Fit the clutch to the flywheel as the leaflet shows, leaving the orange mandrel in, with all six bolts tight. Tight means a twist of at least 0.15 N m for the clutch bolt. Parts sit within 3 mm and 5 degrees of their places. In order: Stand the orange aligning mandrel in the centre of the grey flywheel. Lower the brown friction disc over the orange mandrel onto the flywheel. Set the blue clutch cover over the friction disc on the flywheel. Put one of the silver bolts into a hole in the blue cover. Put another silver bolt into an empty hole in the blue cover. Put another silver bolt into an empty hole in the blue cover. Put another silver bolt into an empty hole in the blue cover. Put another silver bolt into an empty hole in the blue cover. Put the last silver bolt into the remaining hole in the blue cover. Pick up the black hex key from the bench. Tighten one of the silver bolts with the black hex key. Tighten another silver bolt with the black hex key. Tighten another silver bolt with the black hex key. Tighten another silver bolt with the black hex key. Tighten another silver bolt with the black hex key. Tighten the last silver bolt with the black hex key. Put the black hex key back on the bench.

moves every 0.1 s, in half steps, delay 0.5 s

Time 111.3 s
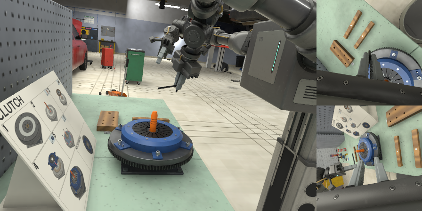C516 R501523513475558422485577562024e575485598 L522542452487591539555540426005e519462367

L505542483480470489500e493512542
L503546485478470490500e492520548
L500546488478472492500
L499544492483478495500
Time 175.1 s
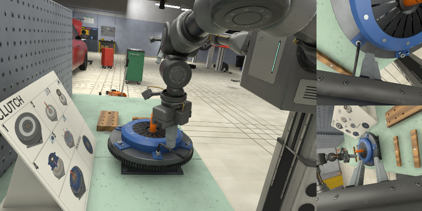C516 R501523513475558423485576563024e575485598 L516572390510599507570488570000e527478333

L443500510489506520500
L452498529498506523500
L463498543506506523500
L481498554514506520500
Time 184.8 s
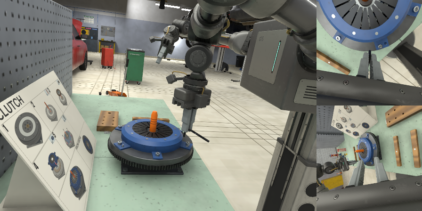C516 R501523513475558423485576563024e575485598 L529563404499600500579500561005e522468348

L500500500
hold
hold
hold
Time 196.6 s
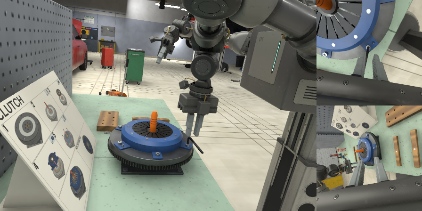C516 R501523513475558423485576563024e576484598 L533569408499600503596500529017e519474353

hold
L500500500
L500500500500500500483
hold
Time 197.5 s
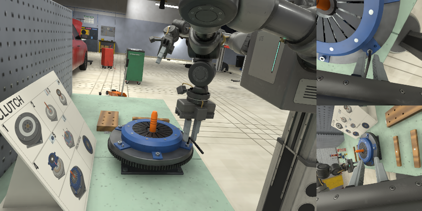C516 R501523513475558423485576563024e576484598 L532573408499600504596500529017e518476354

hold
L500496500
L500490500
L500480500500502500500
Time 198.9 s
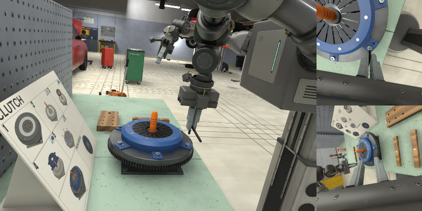C516 R501523513475558423485577563024e576484598 L532562409496599510599503514005e522468348

L491462538511534514500
L484474550511534516500
L482482558509534519500
L481486564509532519500
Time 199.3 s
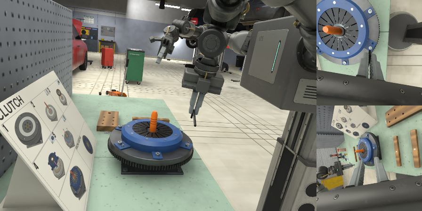C516 R501523513475558423485577563024e576484598 L531549410494598520599509490005e529461339

L481486566510532521500
L481486564510532521500e484502533
L481486564510532521500e486502533
R501498492 L483486564509532519500
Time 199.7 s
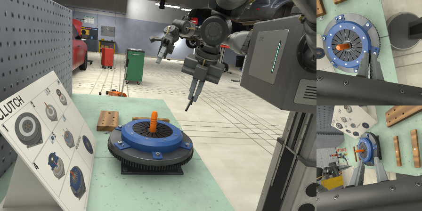C516 R501523513475558423485576563024e576484598 L530541416490595529592520467005e531458338

R501496473 L483486564509532519500
R503492449 L483484564510534521500
R506488422 L483486562510532521500
R509486403 L483486564510532521500
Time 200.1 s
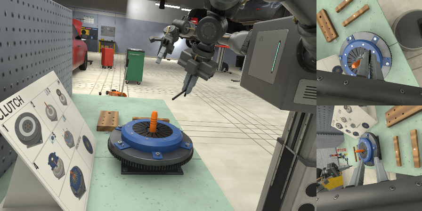C516 R501523513475558423485576563024e576484598 L526538429485591537579534449005e527459345

R510484395e441478468 L483484564509532519500
R508484395 L485486564509532519500
R508486397 L485484562509530519500
R505494402 L487488553509528517500
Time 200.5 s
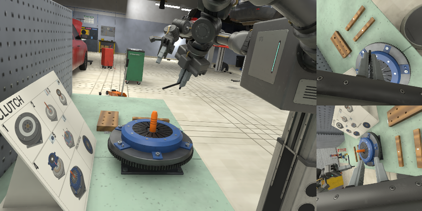C516 R502522509475558423485577563024e573484597 L522535443483587547560547435005e524461351

R498506411 L489490541507522515500e494506513
R493518428 L494494525504514509500e496504511
R492524445 L498496513e497502507
R494520465 Le498504500
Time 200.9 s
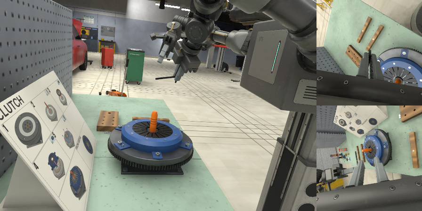C516 R503519488475559423485576563024e562480590 L519532455483581556537558427005e520465357

R497512484
hold
hold
hold
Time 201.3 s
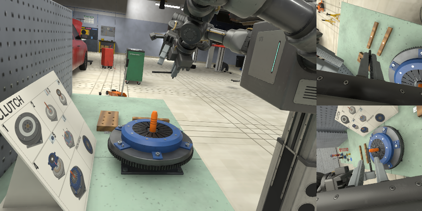C516 R503520470476559423485576563024e548479580 L516531464484577562519564426005e519467361

R499506492
R495514483
R491518475
R491518473
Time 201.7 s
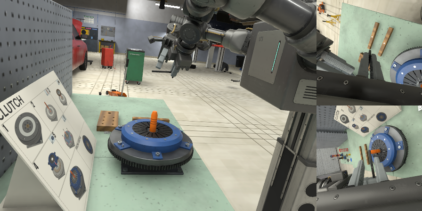C516 R502523466475558423485576563024e544480577 L516530465484577562518564425005e519467361

R493516475
R496514478
R498508488
hold
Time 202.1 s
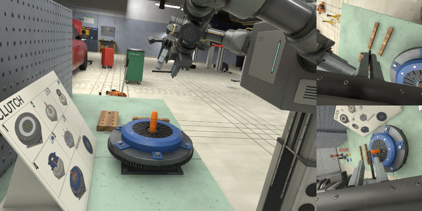C516 R502524464476558423485576563024e543481576 L517530465484577562518564425005e519467361

R500500500
hold
hold
R500500500498500500476
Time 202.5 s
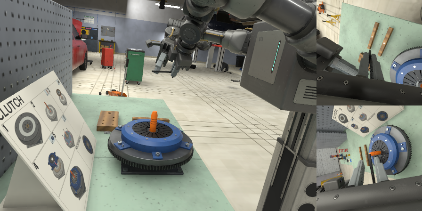C516 R500528459475558423485576563024e539483572 L516530465484577562518564425005e519467361

hold
hold
hold
hold
hold
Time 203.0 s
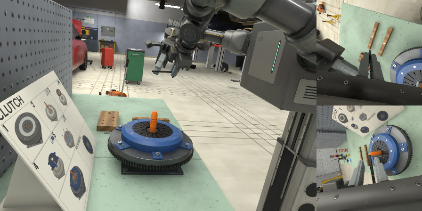C516 R500528459475558423485577563024e539483571 L516530465484577562518564425005e519467361

hold
hold
L500500500502500500519
hold
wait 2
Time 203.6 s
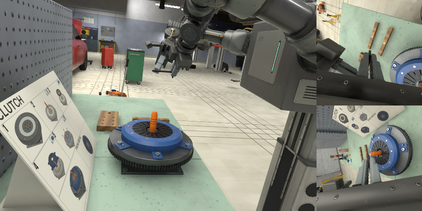C516 R500528459475558422485577562006e539484571 L516530465484577562518564426005e519467361

hold
hold
L503492493
L505476481
L509460468
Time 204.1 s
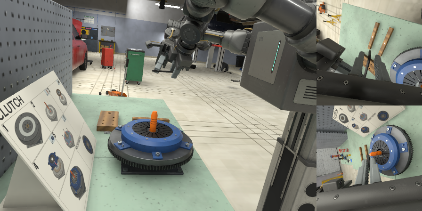C516 R500528459475558422485577562006e539484571 L516530465484576563519565426024e519468361

L513450459
R502496510502500500500 L511450457
R503490528504502499500 L509456462e527462461
R493496554508506499500e529480527 L508468476e520472474
R477516577513512496500e532482533 L504484491
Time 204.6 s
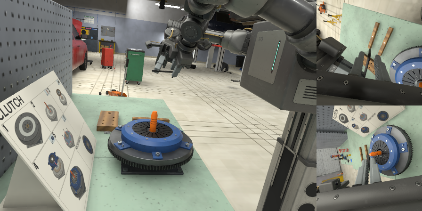C516 R500528459475558422485577562006e539484571 L517527462484576563519565426024e519466359

R462538596517518495500e532490529
R455548600521520494500 L498500500
R451552602523520492500
R453550600523520492500 L500500498
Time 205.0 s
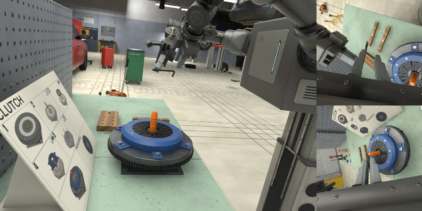C516 R500527462475559423485576563006e540483573 L519518454484576563519565426024e524460350

R455552600523522494500
R455550600523522494500
R455552601523522494500
R455550601523522494500e497496496
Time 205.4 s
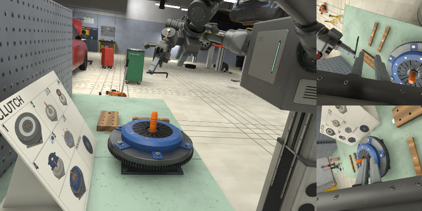C516 R493534481469569435496568573006e547480579 L519517454484576563519565426024e526458349

R455550601523522494500e495494495
R453548602523522494500
R457548599523520494500
R457548601523520494500
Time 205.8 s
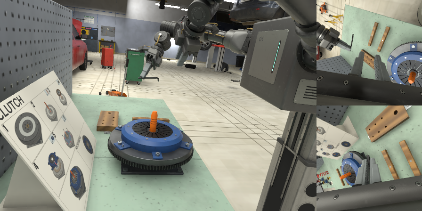C516 R483545501464580451511556582006e549481581 L519517454484576563519565426024e526458349

R457548601523522494500
R455550600523522494500
R451556592525522493500
R445566581526524495500
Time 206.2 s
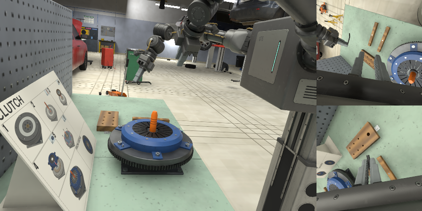C516 R474555522462587470526542587006e548481581 L519517454484576563519565426024e525458349

R442576561526524497500
R436584540526524499500e432542413
R434590520526524499500e428556395 Le500502498
R434588504525524502500
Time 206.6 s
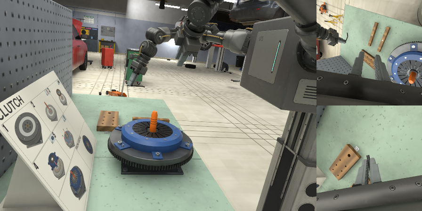C516 R465565542464592489540526588006e544483577 L519517454484576563519565426024e525458349

R446582493521518502500
R462570493514512501500
R481552495509508503500
R491538497
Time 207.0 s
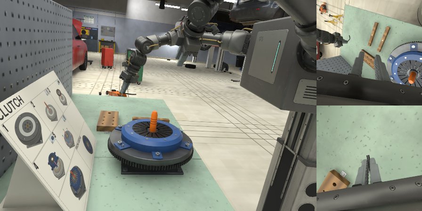C516 R453581554466593511555510583006e533490565 L519517454484576563519565426024e526458349

R498522498
R500510498
hold
hold
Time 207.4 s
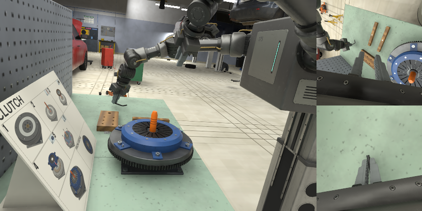C516 R444596554468591527564500577006e522505542 L519517454484576563519565426024e526458349

hold
R502502498500500498518
hold
hold
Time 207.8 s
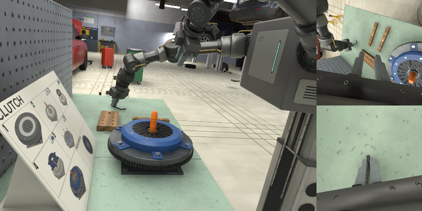C516 R443600554467590528565500576006e521510537 L519517454484576563519565426024e525458349

R500502500
hold
hold
hold
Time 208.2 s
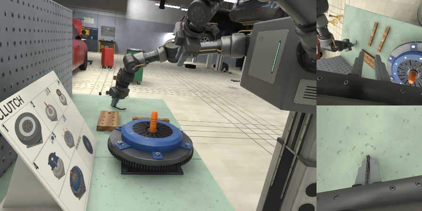C516 R443600554468591528565500576006e521510536 L519517454484576563519565426024e525458349

hold
R500500498
R505486493
R512470490
